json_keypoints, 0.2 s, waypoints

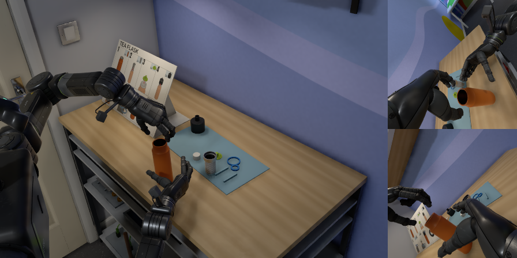R 435 234 114, -10 99 3, 99 10 5, 96, tips 15 -12 123, 21 106 124, 4 106 125, -13 107 122, -28 104 102. L 431 295 202, 23 24 -94, -72 69 0, 63, tips 15 -8 125, 24 -85 126, 6 -86 126, -10 -40 66, -21 -39 60. Base. Camera 277 -698 900, 22 79 -57, 95 -31 -6
{"right": {"points": [447.4, 114.8, 110.5, 377.4, 228.1, 111.0, 492.6, 240.0, 116.5], "thumb": [14.9, -12.0, 123.1], "index": [21.1, 105.7, 124.2], "middle": [4.0, 106.3, 125.3], "ring": [-12.5, 106.7, 121.6], "little": [-28.1, 104.4, 102.2]}, "left": {"points": [402.7, 266.0, 314.7, 400.9, 323.4, 201.4, 460.7, 266.0, 201.8], "thumb": [15.1, -7.8, 124.6], "index": [24.2, -85.3, 125.6], "middle": [5.7, -85.9, 125.9], "ring": [-9.6, -39.8, 66.4], "little": [-21.0, -38.9, 59.5]}, "base": [0.0, 0.0, 0.000]}

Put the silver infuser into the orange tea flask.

{"right": {"points": [446.7, 129.1, 110.6, 375.7, 241.8, 111.0, 490.8, 254.7, 116.5]}, "left": {"points": [406.4, 265.8, 333.6, 403.2, 324.5, 220.4, 465.8, 264.4, 220.7], "thumb": [15.1, -5.8, 124.6], "index": [24.2, -87.3, 125.6], "middle": [6.7, -87.9, 125.9], "ring": [-9.6, -39.9, 66.4], "little": [-20.8, -38.8, 59.6]}, "base": [0.1, 0.1, 0.000]}
